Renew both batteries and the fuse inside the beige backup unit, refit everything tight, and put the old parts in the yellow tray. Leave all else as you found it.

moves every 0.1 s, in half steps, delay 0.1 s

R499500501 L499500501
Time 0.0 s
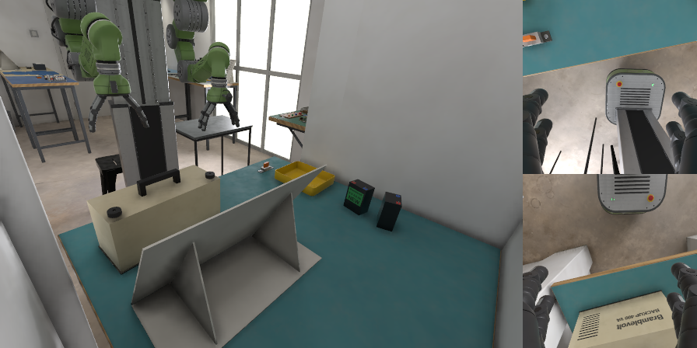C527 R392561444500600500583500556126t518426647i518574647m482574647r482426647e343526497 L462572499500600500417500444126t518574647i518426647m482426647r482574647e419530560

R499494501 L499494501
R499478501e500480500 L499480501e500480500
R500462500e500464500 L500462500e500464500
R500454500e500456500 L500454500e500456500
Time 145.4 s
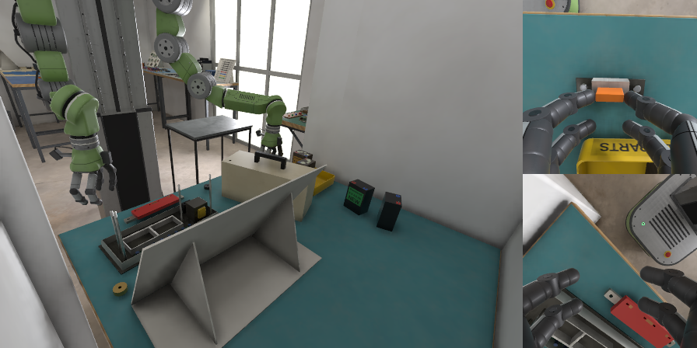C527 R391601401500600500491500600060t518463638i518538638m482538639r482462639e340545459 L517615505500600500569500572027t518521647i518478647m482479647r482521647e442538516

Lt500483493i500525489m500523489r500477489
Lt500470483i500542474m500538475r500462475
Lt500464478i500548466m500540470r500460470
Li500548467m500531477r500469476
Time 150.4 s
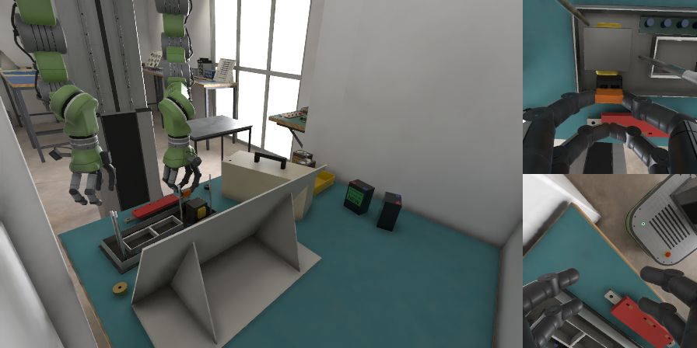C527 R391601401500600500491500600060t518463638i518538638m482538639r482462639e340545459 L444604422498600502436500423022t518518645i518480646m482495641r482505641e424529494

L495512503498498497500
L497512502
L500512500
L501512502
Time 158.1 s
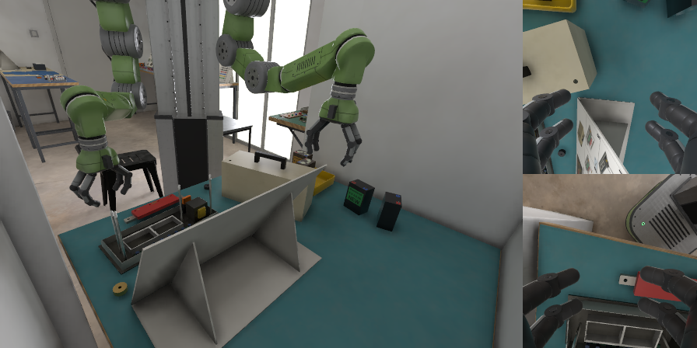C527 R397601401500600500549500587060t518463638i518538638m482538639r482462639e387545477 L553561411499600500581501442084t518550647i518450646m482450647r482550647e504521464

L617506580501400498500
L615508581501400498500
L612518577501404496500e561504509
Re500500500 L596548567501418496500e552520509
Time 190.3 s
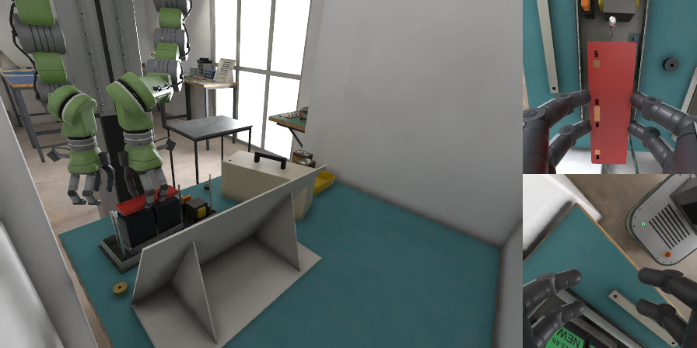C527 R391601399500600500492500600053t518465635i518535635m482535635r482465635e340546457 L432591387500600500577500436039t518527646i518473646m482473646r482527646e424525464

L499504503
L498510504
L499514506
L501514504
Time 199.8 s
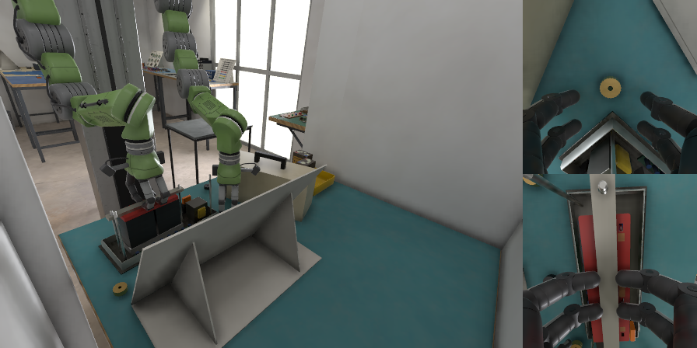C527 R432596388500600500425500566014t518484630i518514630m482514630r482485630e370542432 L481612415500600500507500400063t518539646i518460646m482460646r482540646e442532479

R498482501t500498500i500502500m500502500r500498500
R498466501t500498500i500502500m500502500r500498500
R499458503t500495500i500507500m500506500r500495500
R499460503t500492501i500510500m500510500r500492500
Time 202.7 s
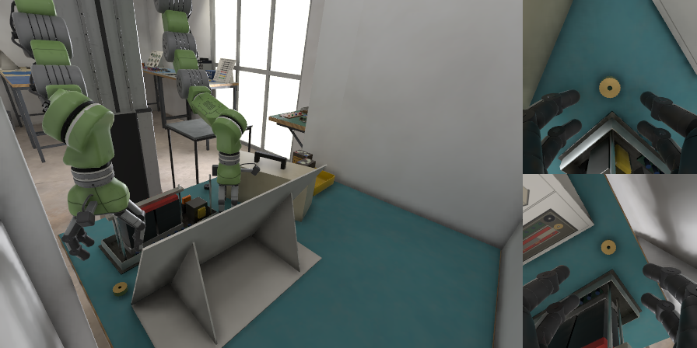C527 R429597347499600502405499468075t518451647i518543647m482543647r482458647e381529407 L481612415500600500507500400063t518539646i518460646m482460646r482540646e441532480

R501578504t500498500i500497500
R501550504t500503500i500489499m500489499r500510499
R501522504t500504500i500499500m500499500r500501500
Ri500494499m500494499r500506499
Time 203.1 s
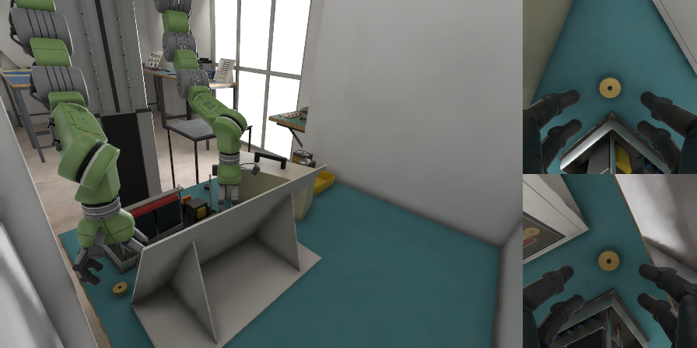C527 R430612347499600501406499467065t518456647i518536646m482537646r482464646e383529405 L481612415500600500507500400063t518539646i518460646m482460646r482540646e441532480

Ri500505500m500504500r500496500
hold
hold
hold
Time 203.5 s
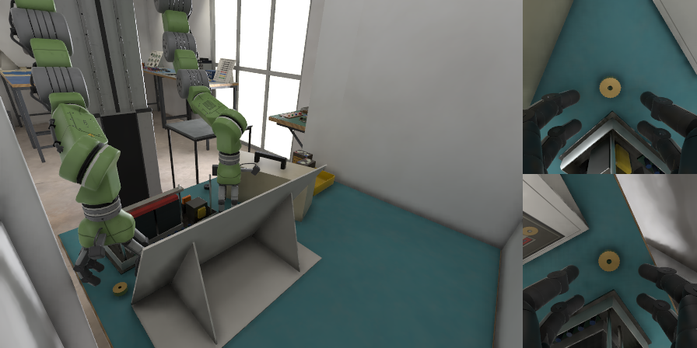C527 R430612347500600500406500467063t518460647i518539646m482539646r482462646e382530406 L481612415500600500507500400063t518539646i518460646m482460646r482540646e441532480

hold
R498498504
hold
hold
hold
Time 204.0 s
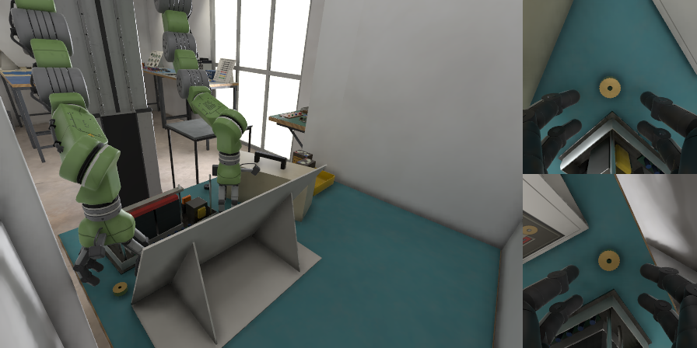C527 R430612348500600500406500467064t518460647i518540646m482539646r482461646e382530406 L481612415500600500507500400063t518539646i518460646m482460646r482540646e441532479

R501506502t500506499i500494500m500494500r500506500 L499506503t500495500i500506500m500506500r500494500
R501516502t500511499i500489500m500489500r500511500 L499516503t500489500i500511500m500511500r500489500
R501526502t500512500i500488500m500488500r500512500 L498528501t500488500i500512500m500512500r500488500
R500532500t500511500i500488500m500488500r500512500 L500534500t500489500i500512500m500512500r500488500
R498528501t500511500i500489500m500488500r500512500 L500530500t500489500i500512500m500512500r500488500
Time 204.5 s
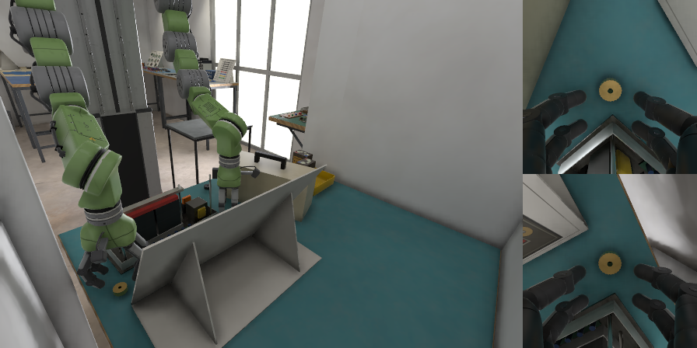C527 R430615348499600500406499467046t518470646i518532646m482531646r482469646e383529405 L481615415500600500507500400045t518530646i518469646m482469646r482531646e442532479

R498520501t500512500i500489500m500488500r500512500 L499520503t500489500i500512500m500512500r500488500
Rt500503499i500496499m500496499r500505499 L498510504t500497500i500506499m500506499r500494499
R498500504t500514495i500478492m500479492r500521492 Lt500485494i500522491m500522491r500478491
Rt500527486i500461479m500463479r500537479 Lt500472485i500539477m500537478r500463478
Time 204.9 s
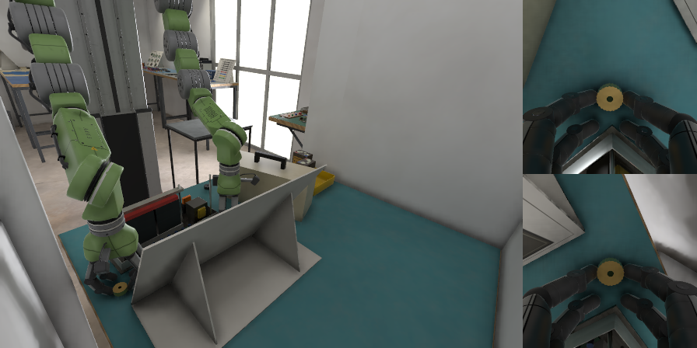C527 R430620347499600500406500467024t518481647i518521646m482518646r482482646e385527403 L481620415500600500507500400024t518520647i518479647m482482646r482519646e443532477

Rt500536478i500452467m500456468r500544468 Lt500464478i500548467m500543469r500457469
Rt500535479i500454469m500468476r500532476 Lt500465479i500547468m500532477r500468477
Rt500536478i500452467m500467475r500533475 Lt500465479i500548467m500532477r500468477
R499492503t500535479m500467476 L499494503
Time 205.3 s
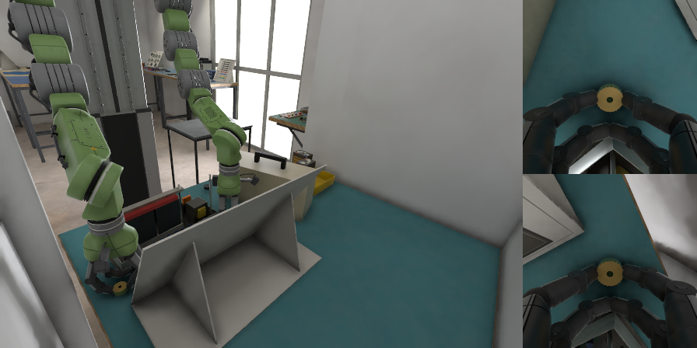C527 R430620347500600500406500467020t519483645i518519645m482505640r482496640e385528403 L481620415500600500507500400020t518517645i518481645m482495640r482505640e443532477

R499484503 L499486503
R499466503 L499472503
R498444504 L499454503
R497412502 L498426501
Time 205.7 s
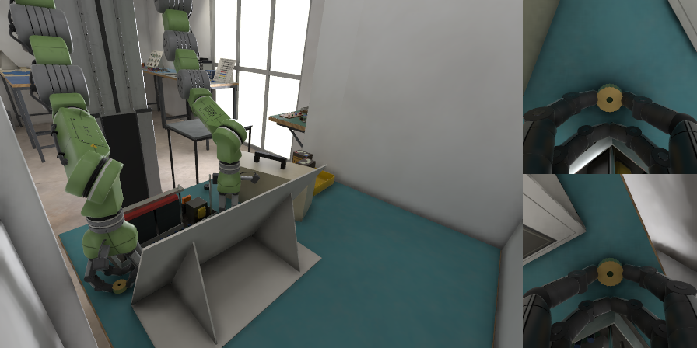C527 R430617347500600500405500467020t519483645i518519645m482505640r482496640e384529404 L481618415500600500507500400020t518517645i518481645m482495640r482505640e442532478

R498384501 L499400503
R499366503 L491382501
R497360507501496502500 L479376498503502501500
R485374527503476501500 L454386490503506501500
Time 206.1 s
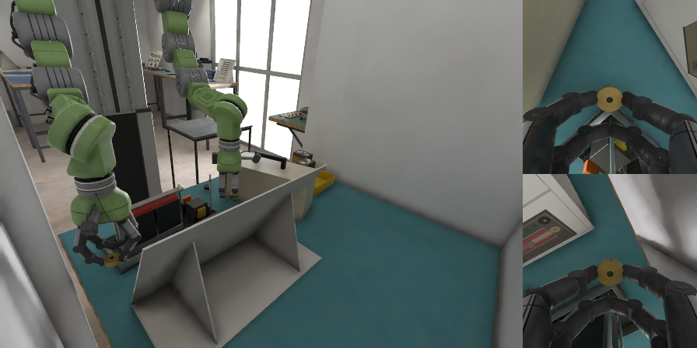C527 R430595347500600499406500467020t519483645i518519645m482505640r482496640e381530408 L481599415500600499507499400020t518517645i518481645m482495640r482505640e440531481

R463406559503444501500 L424408482503510501500
R444450587502418503500 L396436477501514502500
R436488600502406503500 L374458473502516503500
R442512589502416503500e467512544 L378474475501516502500e462486490
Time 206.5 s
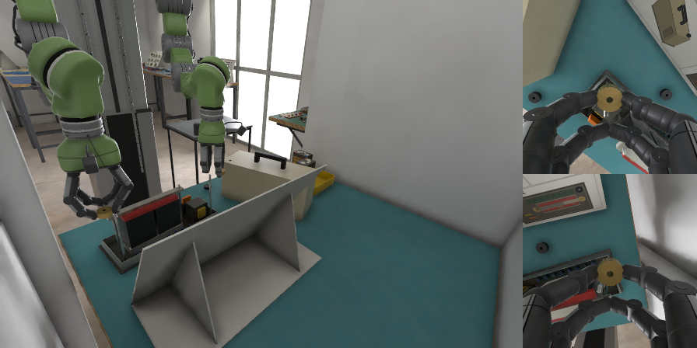C527 R423576358501600499422500437020t519483645i518519645m482505640r482496640e374530417 L467580411501600499500499400020t518517645i518481645m482495640r482505640e434527481

R458516563502440503500 L388482475501516502500
R479510534501466502500 L418494479501512502500
R493506515 L455512487501506502500
L482516495
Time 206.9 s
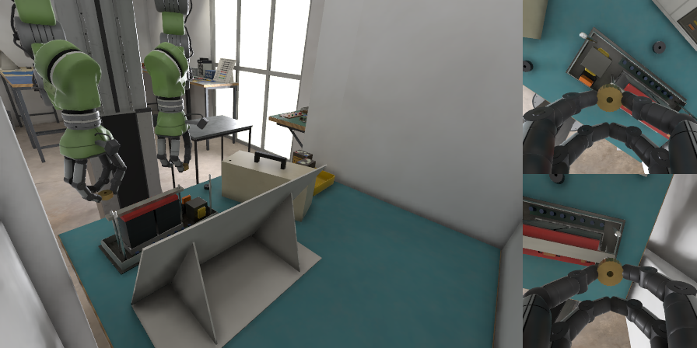C527 R414578371500600499457499410020t519483645i518519645m482505640r482496640e365533428 L445576406501600500490500401020t518517645i518481645m482495640r482505640e427525480

L496510501
hold
hold
Re496476505
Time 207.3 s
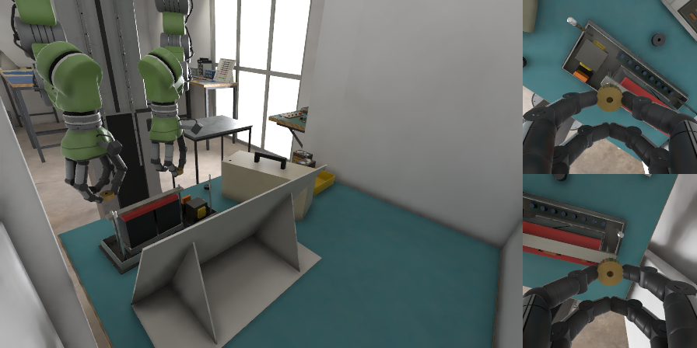C527 R414578371500600500458500409020t519483645i518519645m482505640r482496640e365533428 L443578405500600501489501401020t518517645i518481645m482495640r482505640e426526479

hold
Re498484504
hold
hold
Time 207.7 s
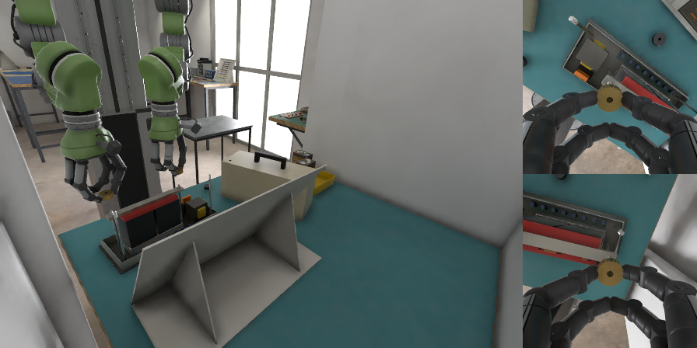C527 R414578371500600500458500409020t519483645i518519645m482505640r482496640e365531429 L442578405500600500489500401020t518517645i518481645m482495640r482505640e426526479

hold
R499500506500490500500 L498512504
R499506506500482500500 L497528502
R499522506499482498500 L497536502
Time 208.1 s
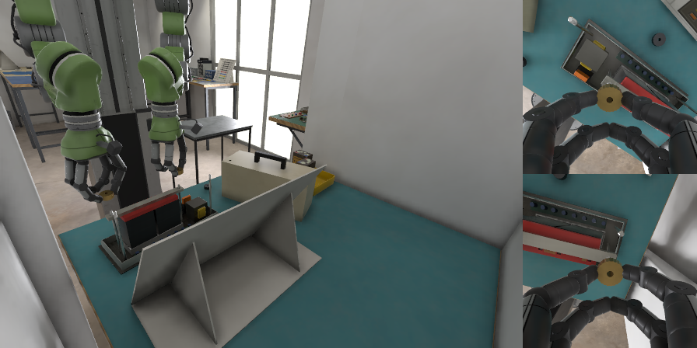C527 R414578371499600500460500408020t519483645i518519645m482505640r482496640e365531429 L443579405500600500489500401020t518517645i518481645m482495640r482505640e426527480

R499536503499484498500 L498536501
R499536503 L499530503
R499528503 L499520503497502499500
R499518503500500500500 L499508503
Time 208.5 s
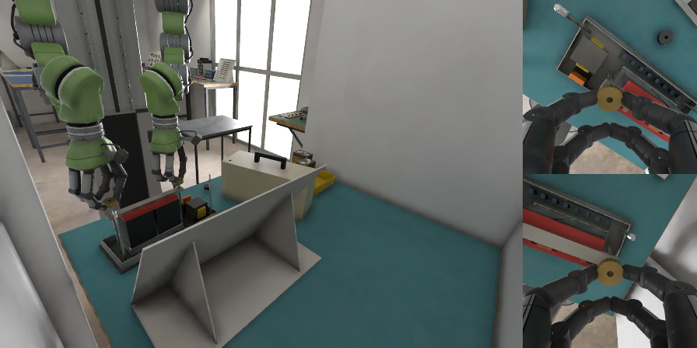C527 R414585372500600500471500404020t519483645i518519645m482505640r482496640e364533430 L442587405500600501489501401020t518517645i518481645m482495640r482505640e426529480

R499512503
R498506501
hold
hold
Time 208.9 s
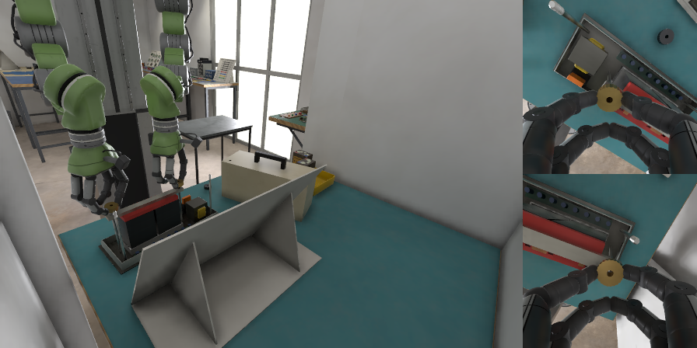C527 R414587372500600500471500404020t519483645i518519645m482505640r482496640e364534430 L442588405500600500488500401020t518517645i518481645m482495640r482505640e426530481

hold
R504504509500548500500 L501504509500548500500
R507508514500596500500 L504508517500596500500
R513506515499618498500 L508508519500620500500
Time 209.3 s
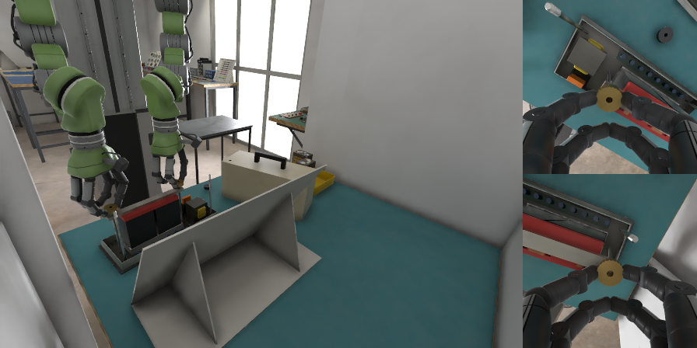C527 R414588372500600500459500409020t519483645i518519645m482505640r482496640e364534430 L442588405500600500477500403020t518517645i518481645m482495640r482505640e426530481

R515500511497622499500 L513504515500622500500
R517500507500624500500 L515500511500624500500
R518500505500624500500 L517500507500624500500
R517500500500622500500 L518500505500622500500
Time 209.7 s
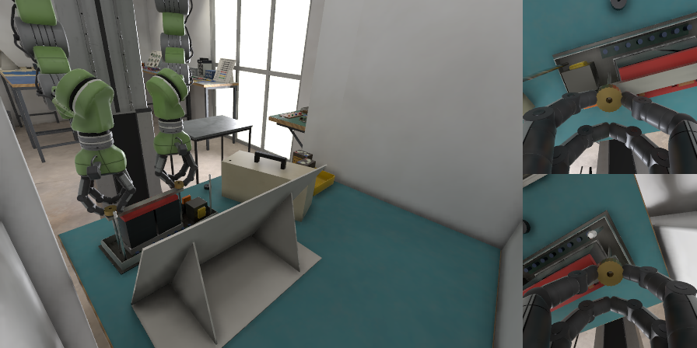C527 R417589375500600500404500472020t518483645i518519645m482505640r482496640e365537430 L445589409500600500411500455020t518517645i518481645m482495640r482505640e426528483

R515500497500614500500 L517500500500614500500
R508500497500572500500 L509500499500572500500
R502500499500528500500 L503500501500528500500
L500500500
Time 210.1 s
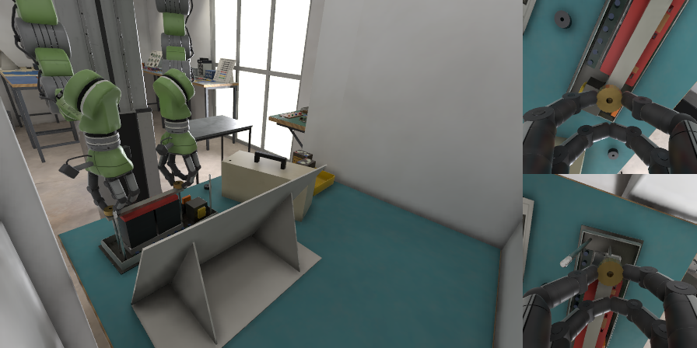C527 R420589374500600500410500544020t518483645i518519645m482505640r482496640e367538429 L448589409500600500404500527020t518517645i518481645m482495640r482505640e427526483

hold
Rt500528486i500461478m500474483r500526483 Lt500473486i500540477m500526483r500474483
R497498502500494500500t500510496i500485495m500490495r500510495 L498498501500494500500t500490497i500515495m500510496r500490496
R496496505500482500500t500499500i500500501m500500501r500500501 L497496502500482500500t500501500i500500501m500500501r500500501
